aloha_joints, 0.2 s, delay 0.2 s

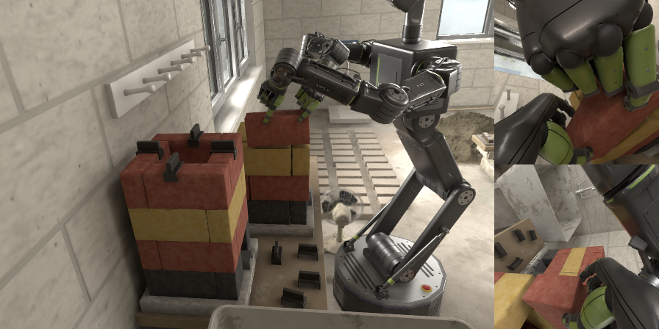R joints 105 -10 -87 76 60 -67 13, 520 209 437, 56 -21 -80, 36 93 1, 32, tips 14 15 125, 15 78 125, 6 44 63, -10 43 56, -22 42 51. L joints 86 30 -52 56 103 -91 -92, 621 174 435, 43 -16 -89, 36 93 0, 31, tips 18 -15 125, 17 -79 126, 6 -45 63, -10 -43 56, -22 -42 51. Torso joints 464. Base. Camera 888 1246 813, -16 -88 -44, -98 21 -7
[1.506, 0.519, -0.915, 0.972, 1.795, -1.584, -1.608, 0.33, 0.018, -0.015, 0.125, 0.017, -0.079, 0.126, 0.006, -0.045, 0.063, -0.010, -0.043, 0.056, -0.022, -0.042, 0.051, 1.826, -0.172, -1.524, 1.320, 1.041, -1.164, 0.231, 0.33, 0.014, 0.015, 0.125, 0.015, 0.078, 0.125, 0.006, 0.044, 0.063, -0.010, 0.043, 0.056, -0.022, 0.042, 0.051, 0.464, 0.000, 0.000, 0.000]

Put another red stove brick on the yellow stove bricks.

[1.481, 0.540, -0.914, 1.043, 1.779, -1.545, -1.607, 0.17, 0.014, -0.046, 0.117, 0.019, -0.047, 0.116, 0.006, -0.045, 0.063, -0.010, -0.043, 0.056, -0.021, -0.041, 0.051, 1.817, -0.155, -1.551, 1.394, 0.962, -1.166, 0.315, 0.17, 0.018, 0.046, 0.117, 0.019, 0.047, 0.117, 0.006, 0.045, 0.063, -0.010, 0.043, 0.056, -0.022, 0.042, 0.050, 0.464, 0.000, 0.000, 0.000]
